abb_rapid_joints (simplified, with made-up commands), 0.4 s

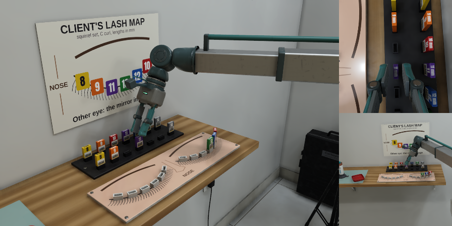R joints -25 89 229 207 27 -77 112, 861 492 68, 0 49 -87, 100 0 0, 22. Torso joints 655. Camera 215 1049 461, 63 -68 -37, -73 -68 -1
MoveAbsJ [-25.1,89.3,229.0,206.8,27.0,-77.4,111.7], v10, fine, tool0;
g_MoveTo 22.1;
Set_torso [654.5];

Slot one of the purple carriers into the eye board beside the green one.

MoveAbsJ [-25.2,87.9,229.4,207.3,27.2,-76.1,111.1], v60, fine, tool0;
